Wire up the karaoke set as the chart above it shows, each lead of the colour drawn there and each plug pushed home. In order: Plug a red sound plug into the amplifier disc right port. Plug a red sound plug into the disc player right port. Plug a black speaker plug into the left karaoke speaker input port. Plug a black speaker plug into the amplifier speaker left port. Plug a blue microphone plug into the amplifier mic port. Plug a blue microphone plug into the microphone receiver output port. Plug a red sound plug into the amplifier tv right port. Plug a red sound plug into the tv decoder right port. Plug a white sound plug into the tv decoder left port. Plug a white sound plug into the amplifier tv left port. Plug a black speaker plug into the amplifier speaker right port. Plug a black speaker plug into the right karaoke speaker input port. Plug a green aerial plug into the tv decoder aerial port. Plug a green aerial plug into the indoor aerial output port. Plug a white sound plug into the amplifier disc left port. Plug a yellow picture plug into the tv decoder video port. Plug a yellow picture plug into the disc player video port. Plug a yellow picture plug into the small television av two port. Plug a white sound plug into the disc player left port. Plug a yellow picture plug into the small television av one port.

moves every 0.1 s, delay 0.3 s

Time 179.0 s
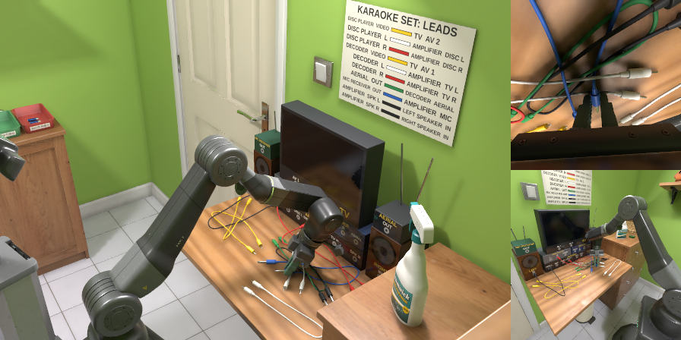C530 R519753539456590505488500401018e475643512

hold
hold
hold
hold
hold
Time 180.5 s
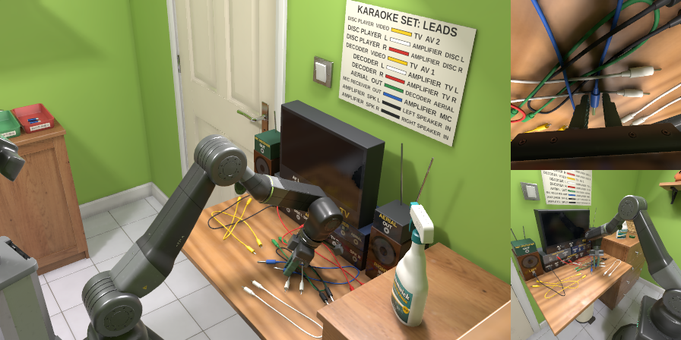C530 R519752539456590505488500401020e475642513

R498478496500515500500
R498479493500528500500
R498486489500538500500
R498493488500543500500
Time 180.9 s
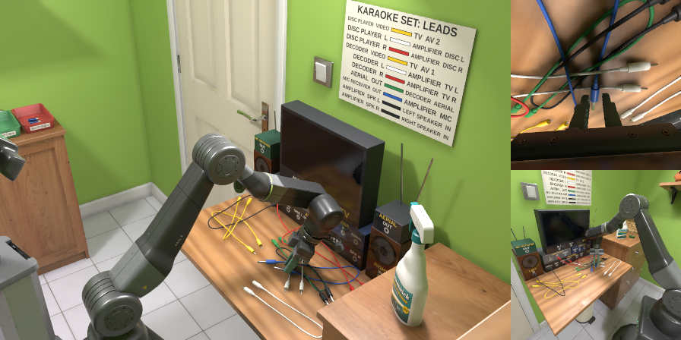C530 R519749539456590506486500401020e473641511

R499496488500545500500
R500496487500545500500
R501496486500545500500
R501496486499545500500
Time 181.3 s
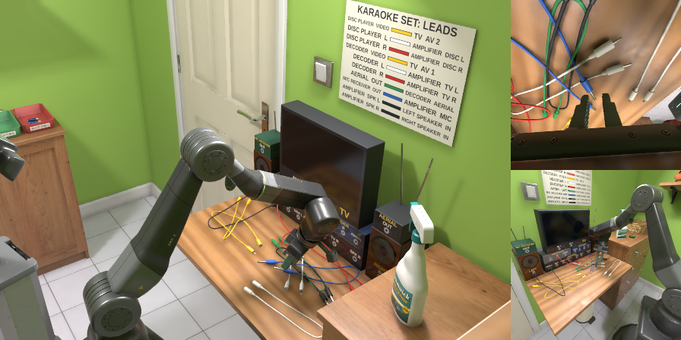C530 R519743534468590531430500428020e465630498

R500497486499543500500
R500497486500539499500
R500497489500529499500
R500498493500518500500
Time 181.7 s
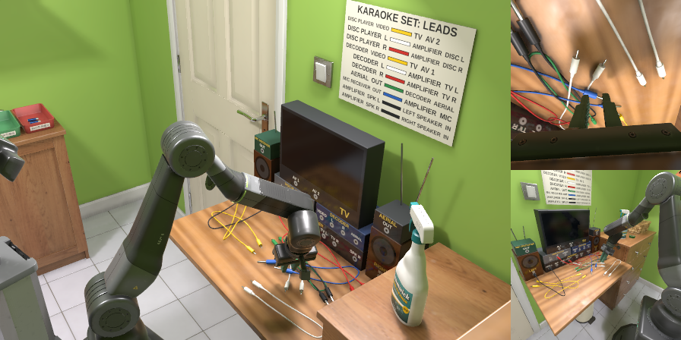C530 R519741528495590544400499490020e455622491

R500499497500509500500
hold
hold
hold
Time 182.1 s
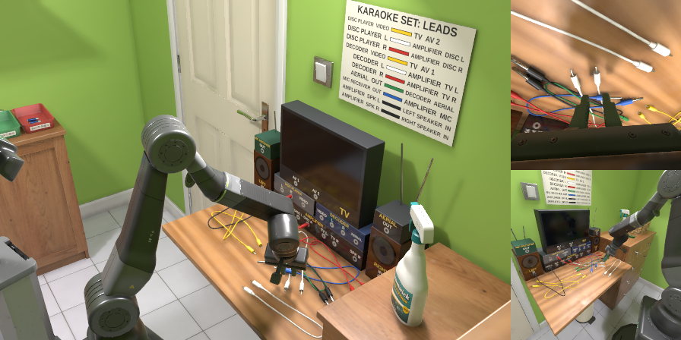C530 R520741524512590543404500527020e450620489

R504504500500498500500
R509508500500496500500
R515514500500493500500
R518517499501492500500
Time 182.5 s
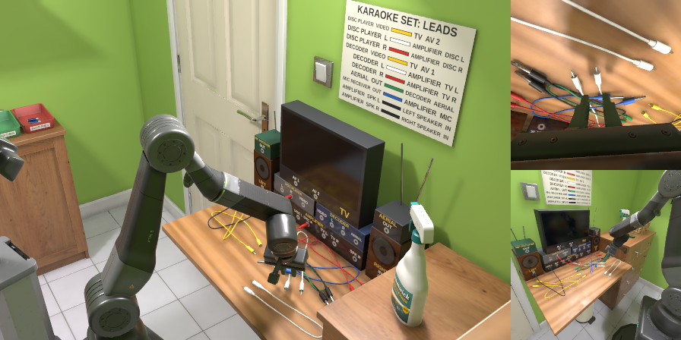C530 R521741524512590542404500529020e450620489

R516518499501494500500
R510517500501496499500
R504514500
R501510500500499500500
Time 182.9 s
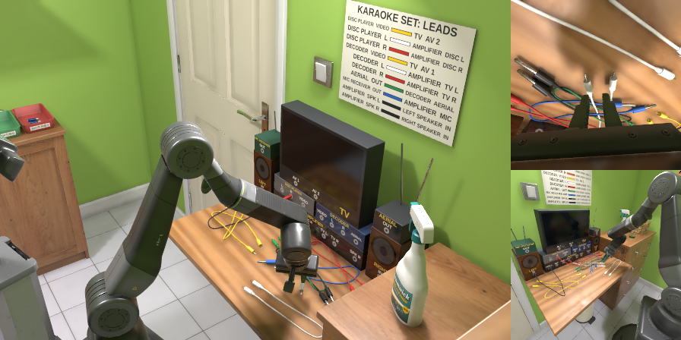C530 R527747524508589544402499520020e459624491

R499505500
hold
hold
R499499500500500499480
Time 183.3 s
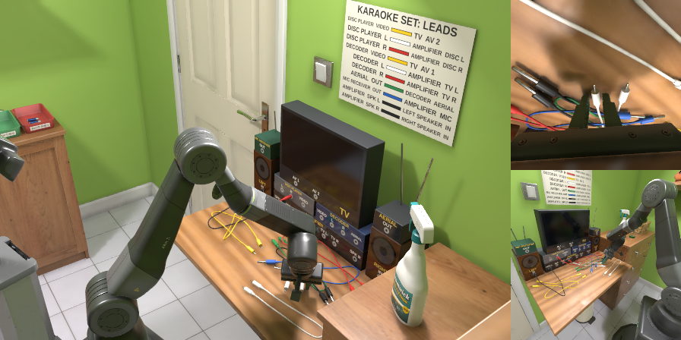C530 R529753524507589545401499516020e466628492

hold
R498499500500500500500
hold
hold
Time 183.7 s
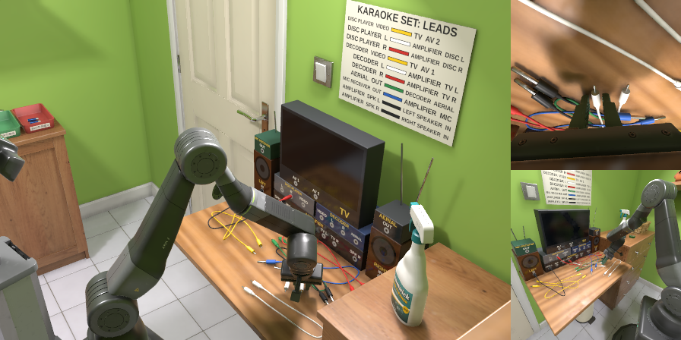C530 R529754524507589545401500516020e466628492

hold
hold
hold
R498492500500501500500
